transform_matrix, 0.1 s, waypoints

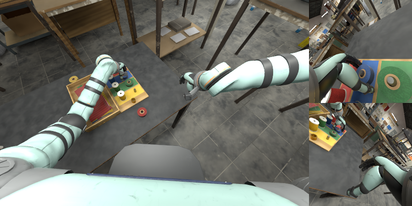R 427 -115 161, 0 0 -100, 95 32 0, 65, tips 13 0 105, 18 78 106, 4 78 106. L 606 228 26, 0 0 -100, -100 3 0, 66, tips 12 0 105, 18 -78 105, 3 -78 105. Base. Camera 142 4 582, 44 3 -90, 5 -100 -1
right matrix: -0.316 0.949 0.000 0.427 0.949 0.316 -0.002 -0.115 -0.002 0.000 -1.000 0.161; gripper: 0.065; thumb: 0.013 0.000 0.105; index: 0.018 0.078 0.106; middle: 0.004 0.078 0.106
left matrix: -0.030 -1.000 0.001 0.606 -1.000 0.030 -0.002 0.228 0.002 -0.001 -1.000 0.026; gripper: 0.066; thumb: 0.012 0.000 0.105; index: 0.018 -0.078 0.105; middle: 0.003 -0.078 0.105
base: 0.000 0.000 0.000

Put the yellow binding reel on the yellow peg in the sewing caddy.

right matrix: -0.316 0.949 0.000 0.427 0.949 0.316 -0.002 -0.114 -0.002 0.000 -1.000 0.162
left matrix: -0.031 -1.000 0.002 0.606 -1.000 0.031 0.004 0.228 -0.005 -0.002 -1.000 0.041; gripper: 0.067; thumb: 0.013 0.000 0.105
base: 0.001 -0.001 0.000
